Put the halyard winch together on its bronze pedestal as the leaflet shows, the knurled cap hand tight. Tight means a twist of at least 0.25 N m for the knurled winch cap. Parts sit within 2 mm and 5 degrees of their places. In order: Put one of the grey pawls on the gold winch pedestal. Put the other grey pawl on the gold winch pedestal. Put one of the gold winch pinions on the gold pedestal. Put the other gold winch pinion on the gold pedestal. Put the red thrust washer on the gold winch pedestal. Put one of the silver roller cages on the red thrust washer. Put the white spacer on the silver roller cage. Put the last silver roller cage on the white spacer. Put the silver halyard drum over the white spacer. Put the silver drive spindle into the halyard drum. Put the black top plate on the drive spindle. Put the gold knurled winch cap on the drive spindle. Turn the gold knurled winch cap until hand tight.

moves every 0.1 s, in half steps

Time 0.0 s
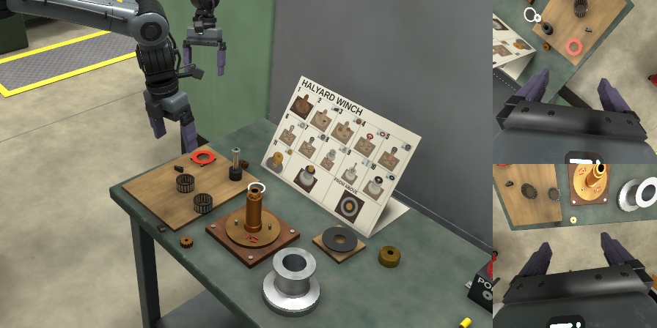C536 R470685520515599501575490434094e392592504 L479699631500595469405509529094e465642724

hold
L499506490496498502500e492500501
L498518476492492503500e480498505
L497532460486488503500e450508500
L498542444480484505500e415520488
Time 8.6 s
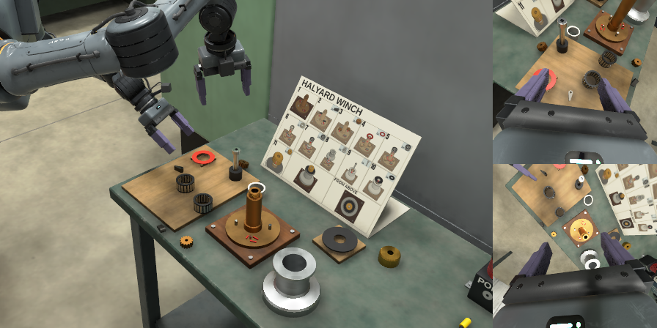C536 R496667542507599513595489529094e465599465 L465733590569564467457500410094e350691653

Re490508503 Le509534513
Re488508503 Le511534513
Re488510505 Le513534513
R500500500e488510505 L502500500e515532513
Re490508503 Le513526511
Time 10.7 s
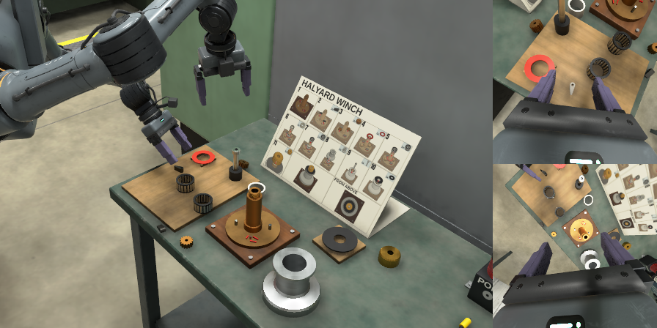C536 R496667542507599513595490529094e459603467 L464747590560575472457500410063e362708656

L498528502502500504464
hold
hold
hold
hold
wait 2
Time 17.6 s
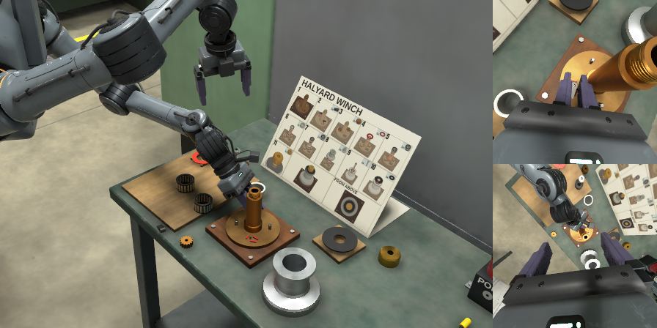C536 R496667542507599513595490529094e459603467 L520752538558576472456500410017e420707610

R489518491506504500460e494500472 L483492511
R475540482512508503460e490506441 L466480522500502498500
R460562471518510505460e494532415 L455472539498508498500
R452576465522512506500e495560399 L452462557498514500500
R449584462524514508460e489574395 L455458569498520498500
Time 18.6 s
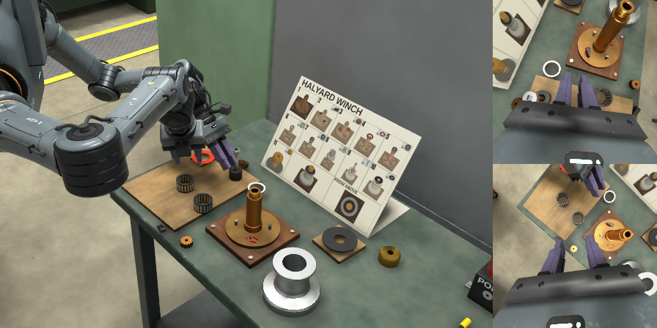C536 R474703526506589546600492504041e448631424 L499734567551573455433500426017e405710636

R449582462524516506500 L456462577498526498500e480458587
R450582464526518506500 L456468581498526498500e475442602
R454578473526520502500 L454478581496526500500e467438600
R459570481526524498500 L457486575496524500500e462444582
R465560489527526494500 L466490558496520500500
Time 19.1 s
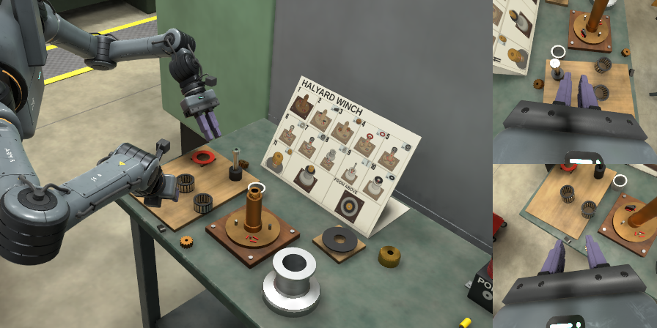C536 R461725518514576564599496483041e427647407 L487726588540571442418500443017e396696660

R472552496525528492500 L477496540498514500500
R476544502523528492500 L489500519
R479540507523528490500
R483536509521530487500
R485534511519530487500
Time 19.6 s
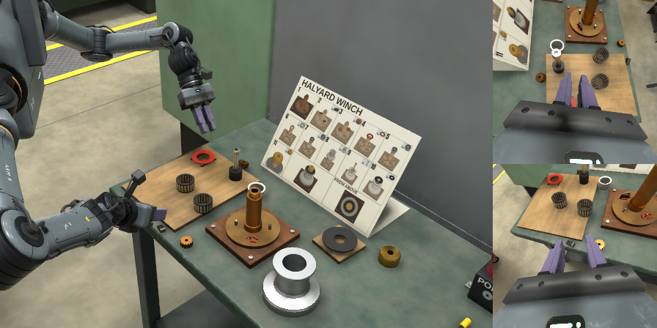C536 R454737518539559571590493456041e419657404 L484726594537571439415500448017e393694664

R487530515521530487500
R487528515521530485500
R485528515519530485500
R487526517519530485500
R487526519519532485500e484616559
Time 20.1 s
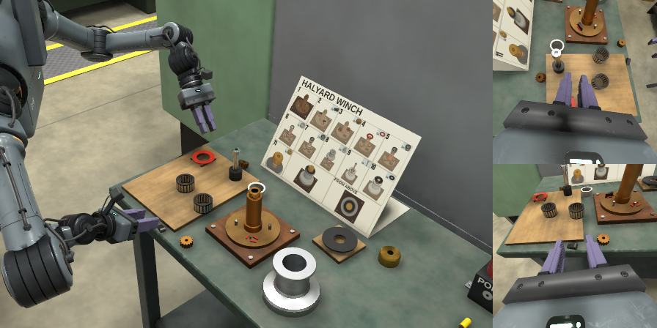C536 R450745521565540565573494431041e424680415 L484726594537571440415500448017e394694664

R487526519521532485500e458614555
R487528517521530487500e444606556
R491528517519528487500e440592556
R505526520513522489500e451568547
R517524521506512494500e466542534
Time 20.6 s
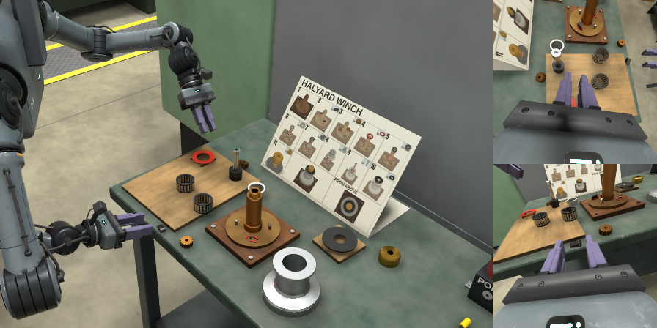C536 R448752525583524551553499415041e411705429 L484726594537571439415500448017e394694664

R515514513504506498500
hold
hold
R500500500
hold
hold
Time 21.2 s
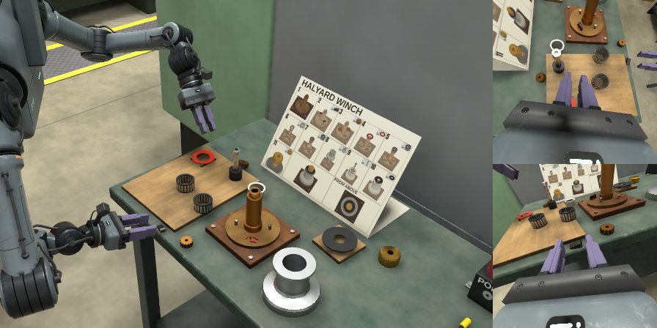C536 R450755527585521548549500413041e409708431 L484726594537571439415500448017e393694664

hold
hold
R513510509e494506506
R529520518498500498500e491512511
R529520520e497512514
R523516516
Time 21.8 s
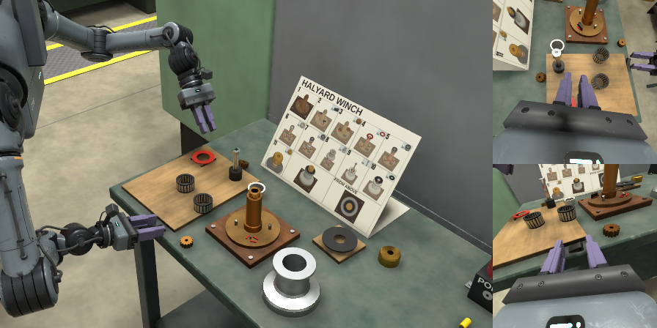C536 R455759530585521548549499413041e408710433 L484726594537571440415500448017e394694664

R512510507
R504504502
hold
R500500500500500500460
hold
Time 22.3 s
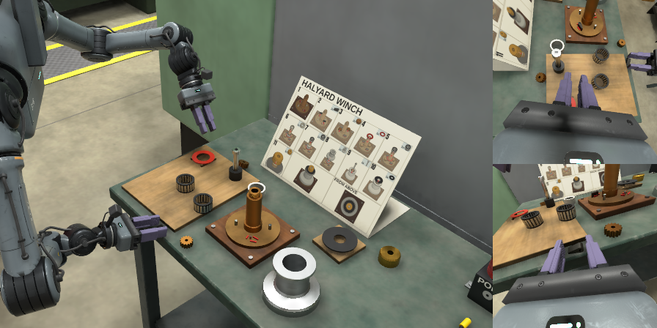C536 R456759531585521548549499413041e408711434 L484726594537571439415500448017e394694664

hold
hold
hold
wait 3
R508478505500498500500
R520456507498498502500
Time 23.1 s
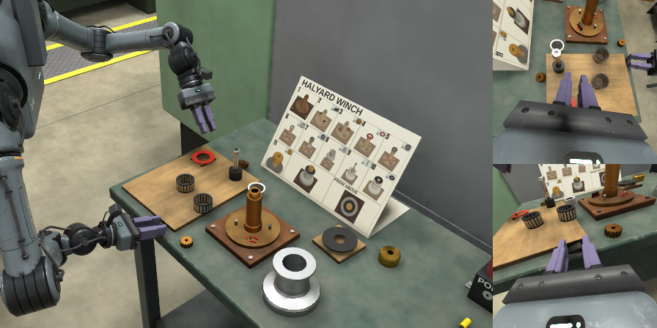C536 R457758531585521549550499413029e409710434 L484726594537571440415500448017e394694664

R540442505493492510500
R554434500487486517500
R561432494482482523500
R559436492482480527500
R553446490484484527500
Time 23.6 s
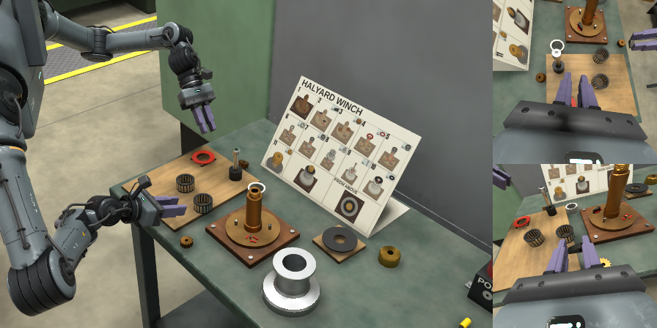C536 R471741531573540555560498420029e422691420 L484726594537571439415500448017e393694664

R547454489486488525500e543400461
R545462487490496527500e542408475
R547470483492506531500
R543480481496514534500
R536492478500520534500
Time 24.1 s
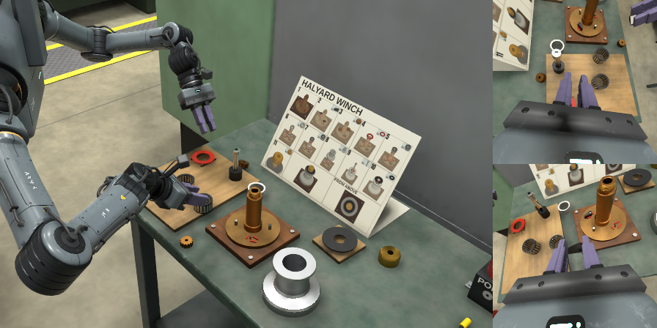C536 R483731527559562551559509420029e432669415 L484726594537571439415500448017e393694664

R527498482502524530500
R521504483502528526500
R517510485504530526500
R515512485506530525500
R513514485504532522500
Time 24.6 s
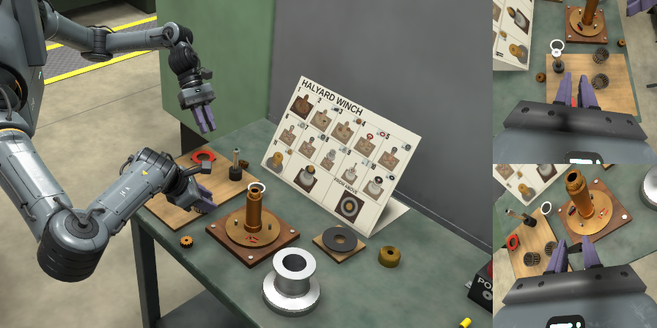C536 R489732522553575539532525409029e439667419 L484726594537571440415500448017e394694664

R511514487504532522500
R511512487506530523500
R509512487506530523500
R509514487506532523500
R511514487504532522500
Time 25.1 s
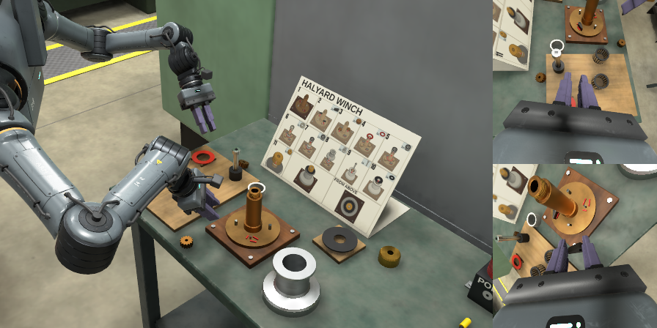C536 R492735519547583530502533406029e444668425 L484726594537571439415500448017e394694664

R511512489504530522500
R511512487507530521500e515494515
R509514487507530521500
R509512487504530522500e517492517
R509512489504530522500e517492517
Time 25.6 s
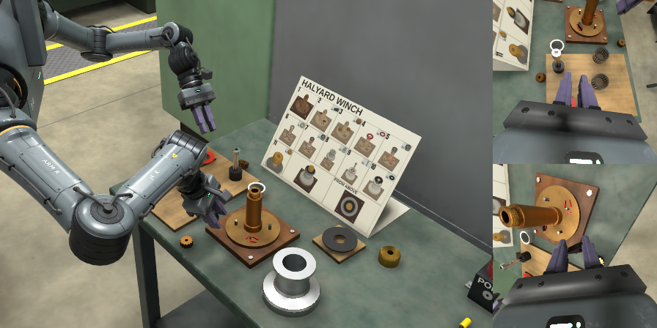C536 R495739515536591522464535413029e449667429 L484726594537571439415500448017e393694664

R509512489506530523500
R509512489506530523500
R509512489504530522500
R509510491505530520500
R509512489507532521500
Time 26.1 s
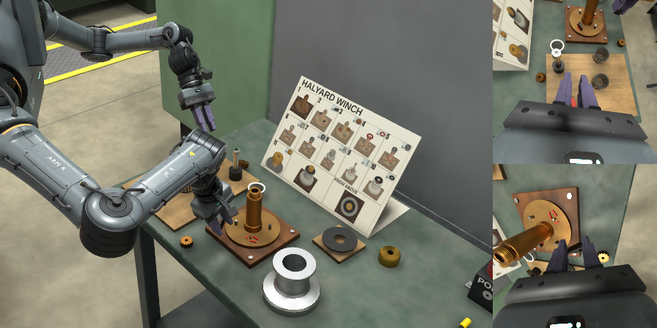C536 R497742512522596519434529430029e451667433 L484726594537571440415500448017e393694664

R507512488506532523500
R509510491506530523500
R511510491507530521500e511486509
R511510491505530520500e511484509
R511508491505532518500e507494509
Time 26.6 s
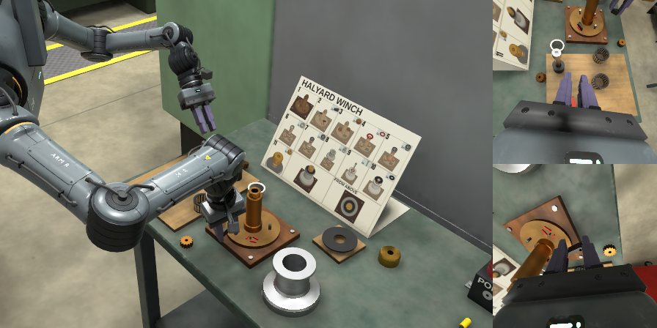C536 R500746509508598520412516455029e454666436 L484726594537571440415500448017e393694664

R510508495505532516500e505504510
R512506499505534514500
R516506499505536514500
R516504501503536512500
R516502503501536508500
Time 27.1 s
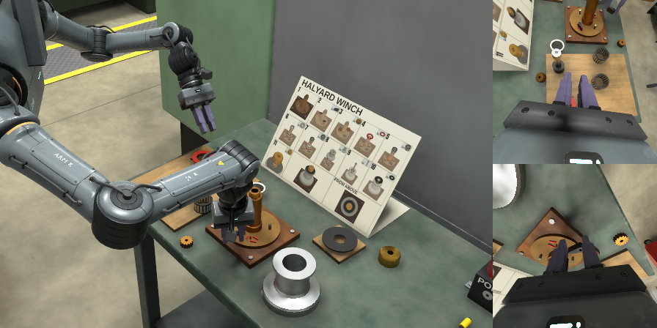C536 R503747508501597523401504488029e455668439 L484726594537571440415500448017e393694664

R518502505502536506500
R520502507502536504500
R521498510500538504500
R521498512498538502500
R521498512498538500500e509496513
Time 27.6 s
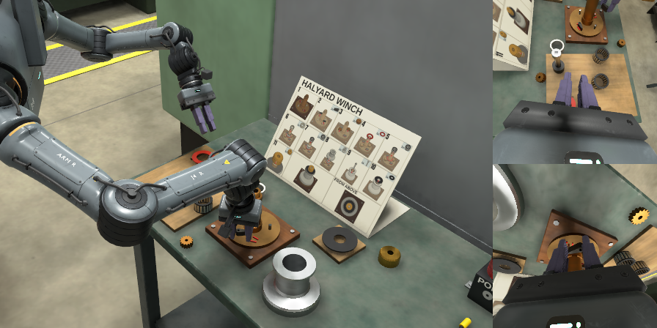C536 R509747510505597522403500524029e456670442 L484726594537571440415500448017e393694664

R519498511498538500500e511486513
R521496512498536500500e511488515
R521498512498536500500
R517504509498532500500
R512516507498522500500
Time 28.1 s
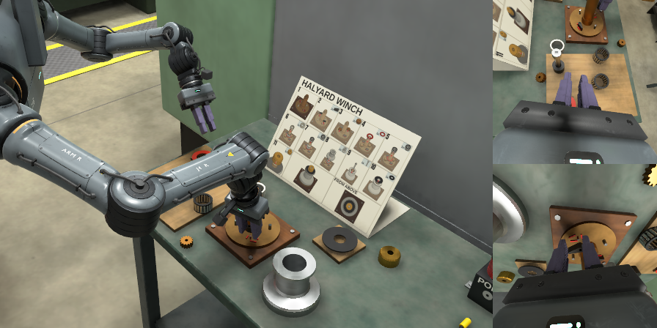C536 R514747513512598518417500555029e459668447 L484726594537571440415500448017e394694664

R506520504500512500500
R502512502
hold
R500500500500500500500
hold
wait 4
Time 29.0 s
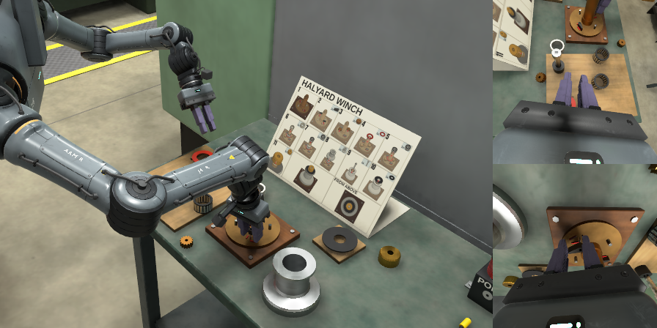C536 R515750514513598517420500560029e459670448 L484726594537571439415500448017e394694664

R498506498500500502500
R498512498
R498514498
R500514500
R500514500
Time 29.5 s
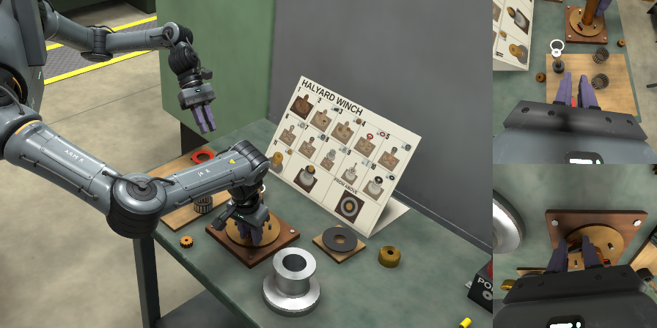C536 R515753513512598517420500560029e459671448 L484726594537571439415500448017e393694664

R500516500
hold
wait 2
R500500500500500500511
hold
hold
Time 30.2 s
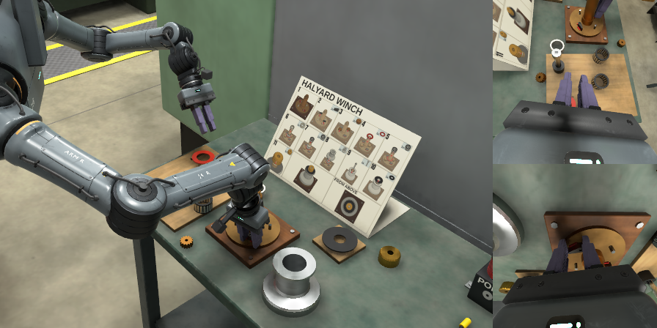C536 R515755513512598517420500560035e459672449 L484726594537571439415500448017e393694664

hold
hold
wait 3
R497480490498498500500
R495460480494492498500
R499458464490482495500e502464476
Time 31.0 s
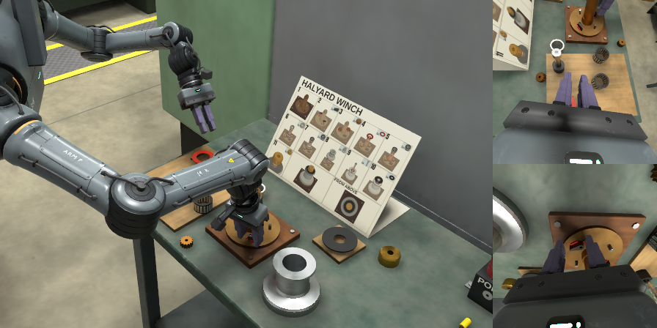C536 R514751511512598515418502557040e459670447 L484726594537571439415500448017e393694664

R497468452484474495500e504454476
R500476446482470493500e500460476
R502484448482470493500e498464478
R500490448482470493500e498462478
R502488448480470493500
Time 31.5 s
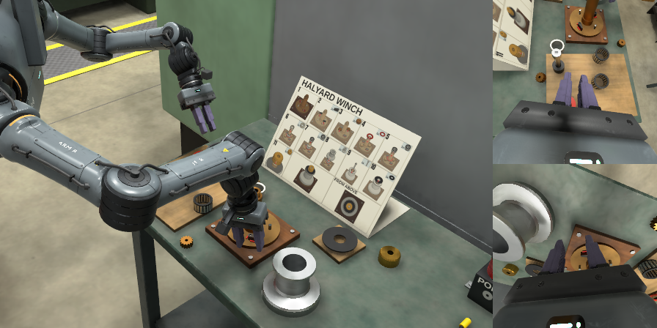C536 R514745497516599504406514532040e458658440 L484726594537571439415500448017e393694664

R502488446480470493500
R502488448482470493500
R502488448482468493500
R504488448480468493500
R504488450480470493500
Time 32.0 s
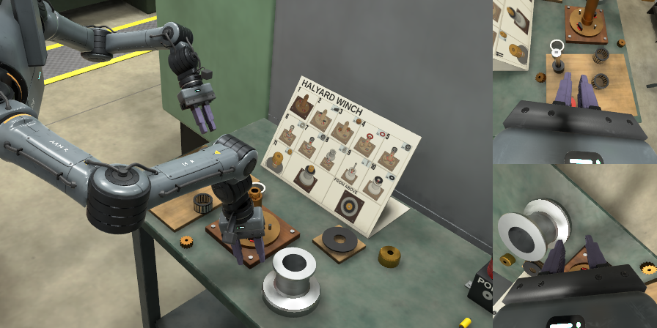C536 R515741483524597492403524499040e455654433 L484726594537571439415500448017e394694664

R502488450482470493500
R502488448482470493500
R504488448482470493500
R504488450482470493500
R504488450483470491500
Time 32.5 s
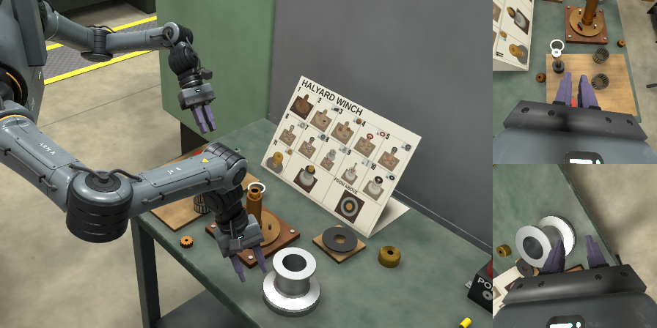C536 R515738470533593485409527470040e449651425 L484726594537571439415500448017e394694664

R504486450483470491500
R502486450482470493500
R502488450480470493500
R504488450480470493500
R503486452482468493500
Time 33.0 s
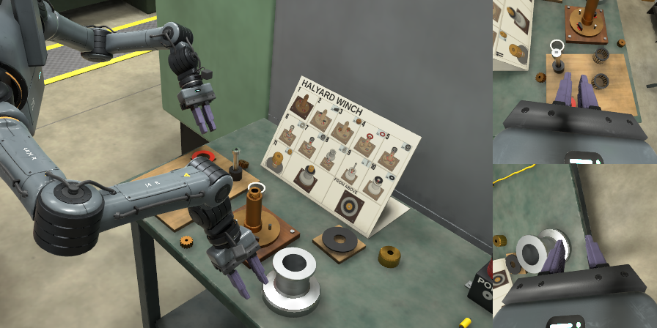C536 R516734455546586480426525438040e439649415 L484726594537571439415500448017e394694664

R504486450483468491500
R502488450483470491500
R501488452482470493500
R503486452482470493500
R503486452482468493500
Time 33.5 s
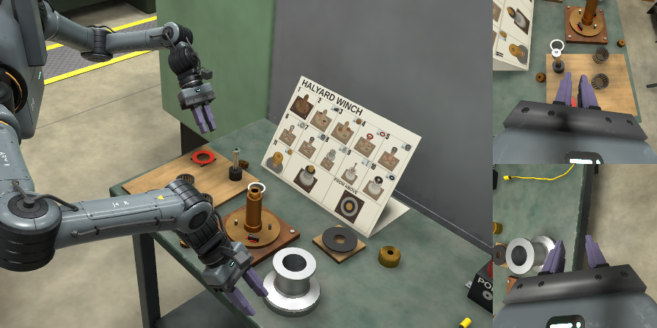C536 R517730441558579481449517415040e425648406 L484726594537571439415500448017e394694664

R501488452482468493500
R501488452483470491500
R503486454483470491500
R503486456484470493500
R502490466486476495500
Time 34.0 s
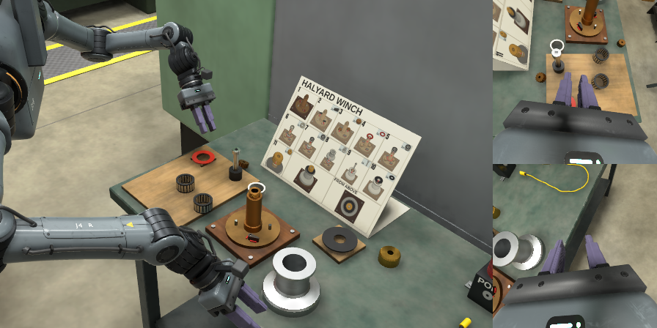C536 R517727429567573486474505404040e410646400 L484726594537571439415500448017e394694664

R502492476490484495500
R501496490
R500500498498498498500
R500500500
R500500500500500500500
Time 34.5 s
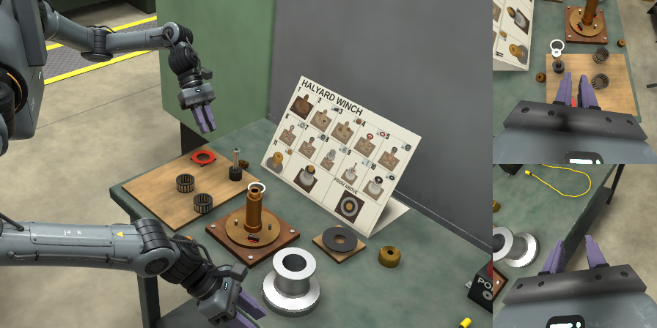C536 R517726425570570489484500401040e407646399 L484726594537571439415500448017e394694664

B501501500
B508505504
B520513512
B533521519
B540526524
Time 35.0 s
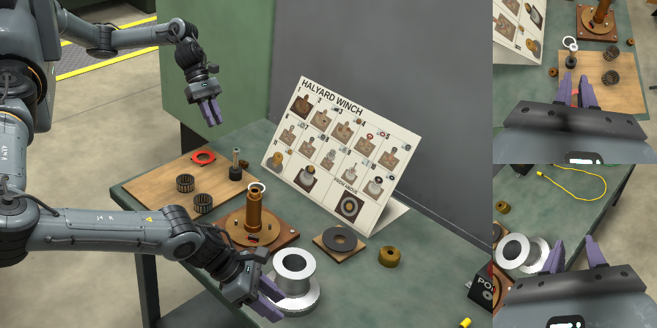C536 R531726440571570492488500401040e418646407 L491726607539571441417500444017e396694671

B541526524
B536523521
B526516515
R496500496 B512508507
hold
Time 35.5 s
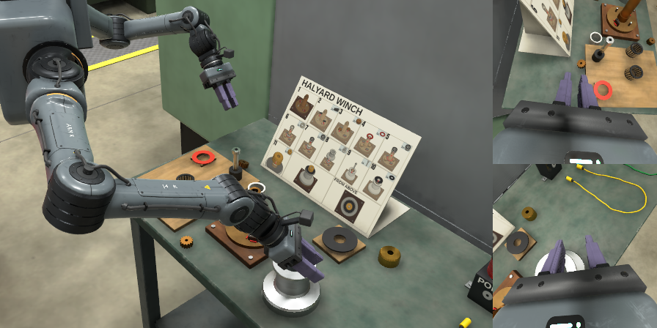C536 R549726462571570496494500400040e442646424 L500725627543571444420500440017e402694687

hold
hold
hold
hold
hold
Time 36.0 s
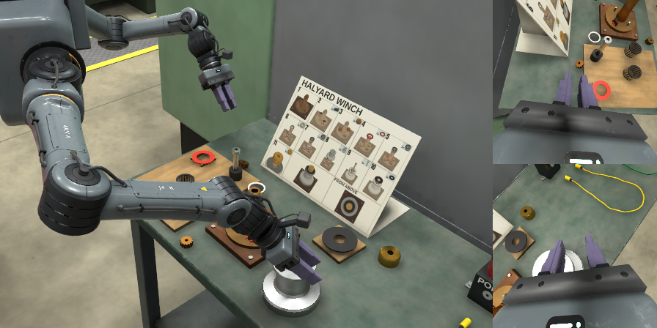C536 R548726461571570496494500400040e441646424 L499726626543571443420500440017e402694686

hold
hold
L502500496500492502531
L505500488500484506500
L509500481501476508500
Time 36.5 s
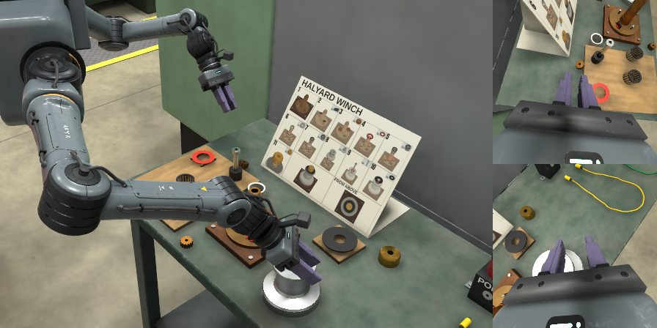C536 R548726461571570496494500400040e441646424 L500726624545572447425498433017e402694686

L514500479501472510500
L512502477501468512500
L512504477501466512500e525502488
L512506477501466512500e528492494
L512508477499468512500
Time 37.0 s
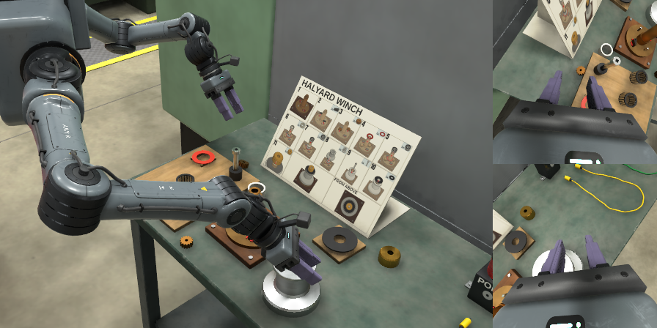C536 R548726461571570496494500400040e441646424 L503727617551578463450491414048e408695682

L510514477499468512500
L510520475499466512500e533502480
L512522477497466510500e535492484
L510526479497468512500e534500478
L508530478495468512500
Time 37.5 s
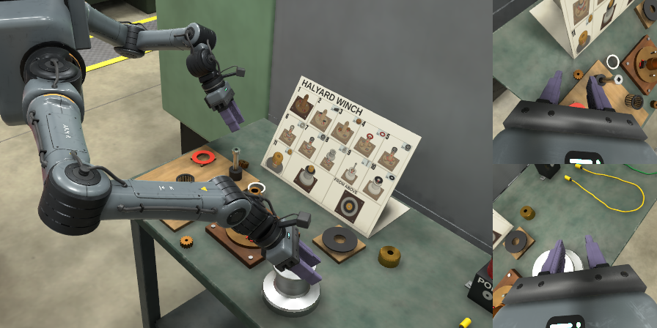C536 R548726461571570496494500400040e441646424 L505732612551582476478486404048e418695676

L510534475495466510500
L508538474495466510500
L510540477495468510500
L510544477495468512500
L510546477495470510500
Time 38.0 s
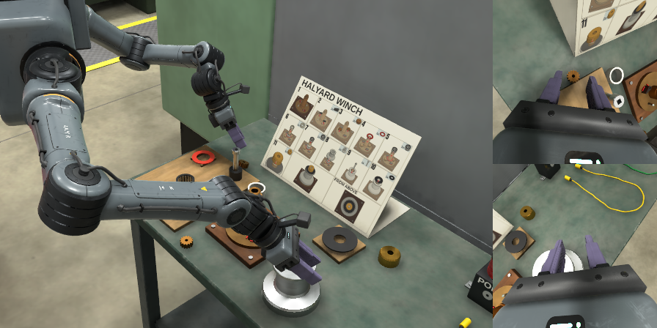C536 R548726461571570496494500400040e441646424 L508744604548587489514480403048e424700665

L509546485496480506500
L507542492498490504500
L502524498
L500506498500498500500
hold
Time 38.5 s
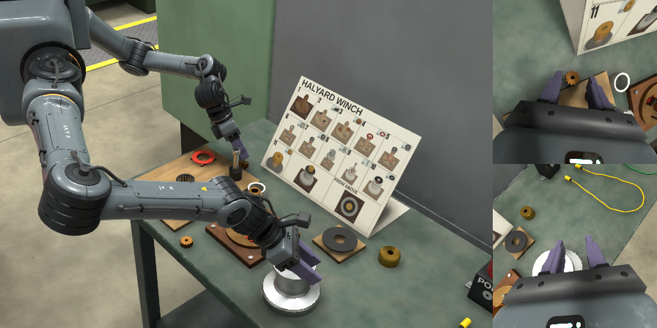C536 R548726461571570496494500400040e441646424 L509751603546588491522479405048e424703661

hold
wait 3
L506516500
L510532501500502500500
L508534501
L506528500
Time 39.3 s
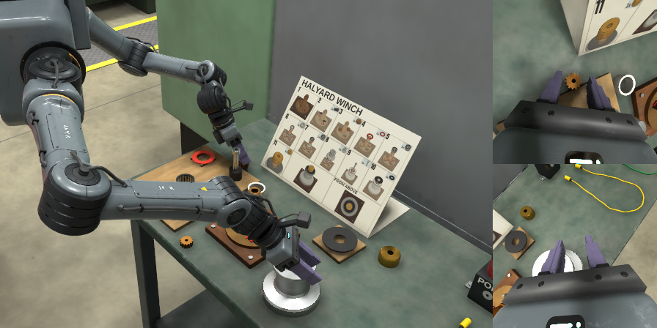C536 R548726461571570496494500400040e441646424 L511756603546588491521479405048e424703662

L504518500
hold
hold
L500500500500500498460
L500500500500500498460
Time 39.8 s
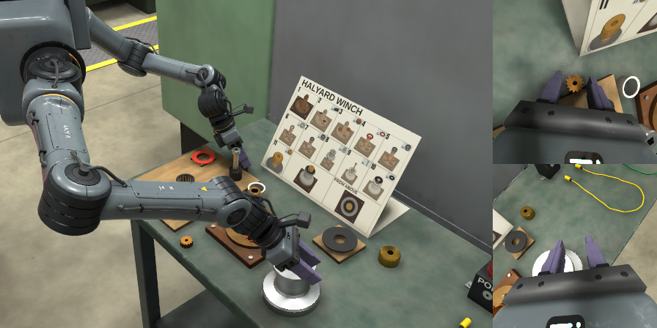C536 R548726461571570496494500400040e441646424 L512759603547588491521479405048e423703662

L498500500500500500460
hold
hold
L500500500500500500466
hold
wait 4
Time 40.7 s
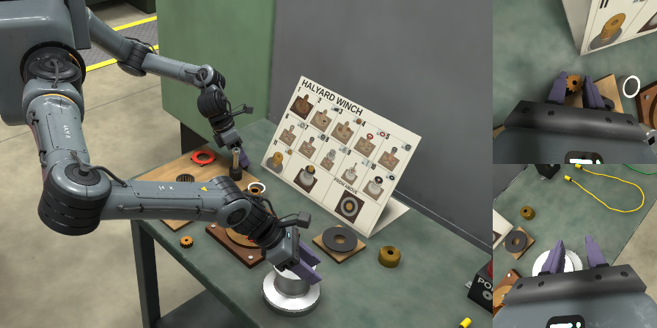C536 R548726461571570496494500400040e441646424 L511759603547588491521479405032e423703662

L494476498
L481456491500502500500
L451460478502508498500
L418472466504514494500
L401478461506516494500e461522507
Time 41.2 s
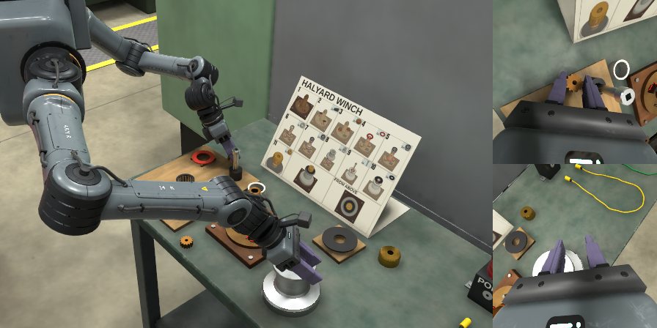C536 R548726461571570496494500400040e441646424 L501751598548587489515480403032e420705664

L401480457506518494500
L410482447504520494500
L416484436505524492500e498500500
L429488421507530488500e513498493
L448490408507532486500e515502481
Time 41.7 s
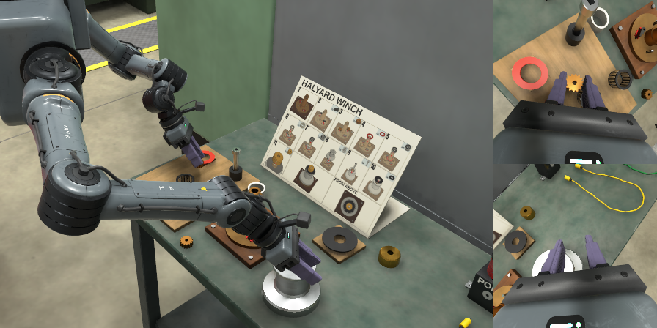C536 R548726461571570496494500400040e441646424 L476746583553583483492485401032e416708663

L469492400505534486500e527494482
L487494397503536486500e547478485
L507496398503536486500e564468480
L527496398503534484500e574458469
L549496405503530486500
